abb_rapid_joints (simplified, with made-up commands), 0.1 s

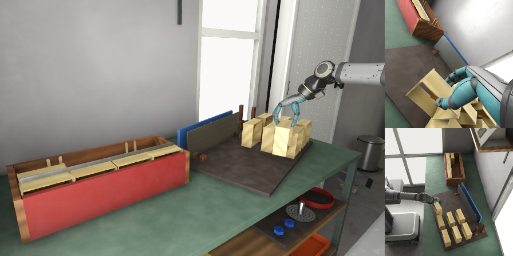R joints 75 63 76 72 -38 55 -40, 551 -235 176, 1 0 -100, 91 41 1, 38, tips 13 14 105, 20 65 106, 5 64 105. Torso joints 585. Base. Camera 66 596 428, 74 -60 -30, -62 -78 2
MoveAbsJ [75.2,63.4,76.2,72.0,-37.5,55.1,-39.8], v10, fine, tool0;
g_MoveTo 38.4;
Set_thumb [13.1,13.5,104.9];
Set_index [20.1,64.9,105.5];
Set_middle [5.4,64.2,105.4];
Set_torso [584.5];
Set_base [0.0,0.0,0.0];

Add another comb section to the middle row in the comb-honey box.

MoveAbsJ [74.2,56.3,79.7,72.8,-36.3,57.8,-31.8], v300, fine, tool0;
g_MoveTo 23.9;
Set_thumb [13.1,20.5,104.3];
Set_index [20.0,62.9,105.0];
Set_middle [5.4,59.7,104.5];
Set_base [0.0,0.1,0.0];
